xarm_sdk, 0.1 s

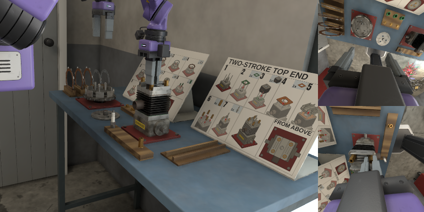R 484 -150 194, 0 0 -100, -98 -18 0, 12. L 488 204 304, 0 0 -100, 0 -100 0, 94. Base. Camera -61 -867 371, 61 75 -28, 79 -61 8
right.set_servo_cartesian([483.8, -149.9, 193.9, -180.0, 0.1, -79.6])
right.set_gripper_position(112)
left.set_servo_cartesian([487.7, 203.6, 303.9, 180.0, 0.0, -0.1])
left.set_gripper_position(850)
base.move(0.0, 0.0, 0.0)

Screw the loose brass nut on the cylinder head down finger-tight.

right.set_servo_cartesian([484.1, -149.8, 193.9, -180.0, 0.2, -80.1])
right.set_gripper_position(247)
left.set_servo_cartesian([487.8, 203.6, 303.8, 180.0, -0.1, -0.1])
base.move(-0.1, 0.0, 0.0)
